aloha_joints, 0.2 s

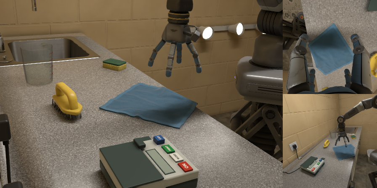R joints -48 32 86 -1 61 48, 318 314 166, 1 1 -100, 100 1 1, 126, tips 0 -73 123, 72 0 123, 0 72 123, -72 0 123. Torso joints 319. Camera 145 1172 428, 28 -88 -38, -95 -32 4
[-0.841, 0.562, 1.507, -0.014, 1.062, 0.840, 1.00, 0.000, -0.073, 0.123, 0.072, 0.000, 0.123, 0.000, 0.072, 0.123, -0.072, 0.000, 0.123, 0.319]

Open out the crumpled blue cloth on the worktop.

[-0.803, 0.608, 1.475, -0.014, 1.045, 0.802, 1.00, 0.000, -0.073, 0.123, 0.072, 0.000, 0.123, 0.000, 0.072, 0.123, -0.072, 0.000, 0.123, 0.319]
